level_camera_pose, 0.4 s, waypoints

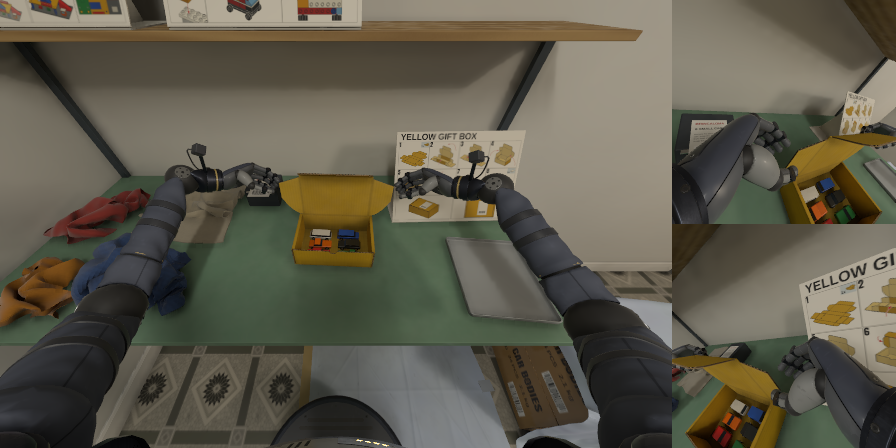R 190 399 524, -88 47 -4, -6 -3 100, 29, tips 15 25 124, 21 69 125, 4 69 126, -12 70 122, -27 72 109. L -188 397 545, 88 47 -12, -16 3 -99, 30, tips 16 -24 125, 22 -69 125, 3 -69 126, -12 -70 122, -27 -72 109. Base. Head 0 46. Camera 576, 0 72 70, 100 0 0
R547600381412547496494497600029t500500500i500500500m500500500r500500500l500500500 L453599386588547488484503401030t500500500i500500500m500500500r500500500l500500500 B500500500 E500500

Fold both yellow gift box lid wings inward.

R539599381412547496494497600021t500504500i500497500m500494499r500494500l500496500 L461599386587547488485504401019t499494499i499504500m501506499r500504500l500505500
